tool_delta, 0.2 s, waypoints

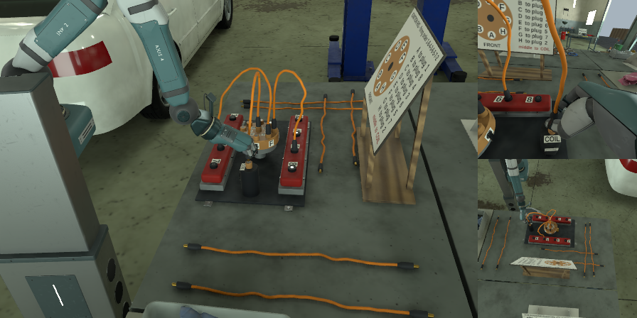R -22 659 1039, 26 84 48, 83 6 -56, 2, tips 18 34 123, 17 58 125, 6 45 63. Base. Camera 1660, -4 55 84, 100 7 0

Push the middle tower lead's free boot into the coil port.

R498500503500500500498t502529487i505471485m500500500
